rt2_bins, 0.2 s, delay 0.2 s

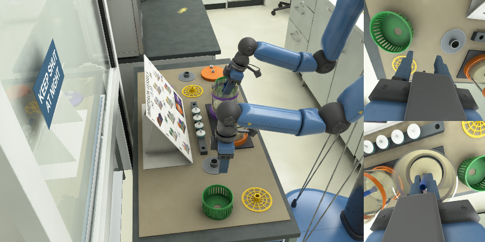R 526 -259 129, 35 -3 -94, -8 -100 0, 15. L 619 153 133, 5 -4 -100, -9 -99 3, 50. Base. Camera 796 976 1026, -5 -77 -64, -99 10 -5

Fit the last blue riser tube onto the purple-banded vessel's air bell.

0 128 129 123 128 128 128 255 128 128 128 128 128 128 121 128 128 128
